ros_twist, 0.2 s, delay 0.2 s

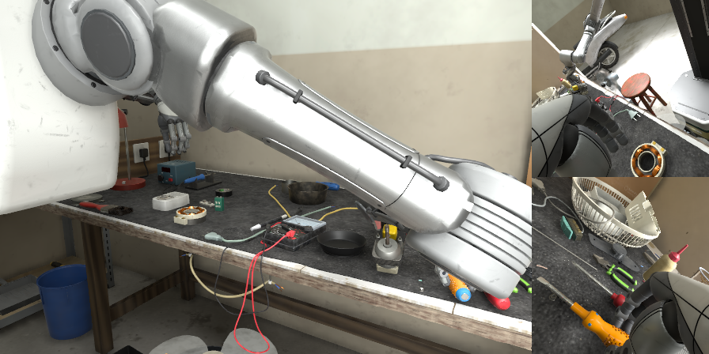R 571 -504 25, -1 0 -100, 51 -86 -1, 20, tips 16 33 134, 24 68 135, 7 71 135, -11 69 131. L 629 306 211, 0 0 -100, 34 94 0, 42, tips 14 -22 134, 25 -80 135, 6 -80 135, -11 -80 131. Camera -220 -582 389, 82 53 -22, 54 -84 -1

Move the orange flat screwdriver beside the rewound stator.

right_twist: {linear: {x: 0.000, y: 0.000, z: 0.000}, angular: {x: 0.00, y: 0.00, z: 0.00}}
right_gripper: {position: 0.005}
right_thumb: {thumb_x: 0.000, thumb_y: 0.000, thumb_z: 0.000}
right_index: {index_x: 0.000, index_y: 0.000, index_z: 0.000}
right_middle: {middle_x: 0.000, middle_y: 0.000, middle_z: 0.000}
right_ring: {ring_x: -0.001, ring_y: -0.007, ring_z: -0.001}
left_twist: {linear: {x: 0.000, y: 0.000, z: 0.000}, angular: {x: 0.00, y: 0.00, z: 0.00}}
left_gripper: {position: 0.041}
left_thumb: {thumb_x: 0.000, thumb_y: 0.000, thumb_z: 0.000}
left_index: {index_x: 0.000, index_y: 0.000, index_z: 0.000}
left_middle: {middle_x: 0.000, middle_y: 0.000, middle_z: 0.000}
left_ring: {ring_x: 0.000, ring_y: 0.000, ring_z: 0.000}
